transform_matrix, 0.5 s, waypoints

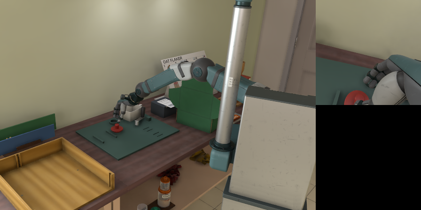R 248 760 885, -28 25 -93, 68 74 0, 38, tips 15 20 124, 21 73 125, 4 73 125. Base. Camera -1057 52 1613, 86 32 -40, 37 -93 5
matrix: -0.682 0.677 -0.276 0.248 0.629 0.736 0.249 0.760 0.372 -0.004 -0.928 0.885; gripper: 0.038; thumb: 0.015 0.020 0.124; index: 0.021 0.073 0.125; middle: 0.004 0.073 0.125
base: 0.000 0.000 0.000

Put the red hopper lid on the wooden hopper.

matrix: -0.682 0.678 -0.274 0.248 0.631 0.735 0.249 0.761 0.370 -0.003 -0.929 0.844
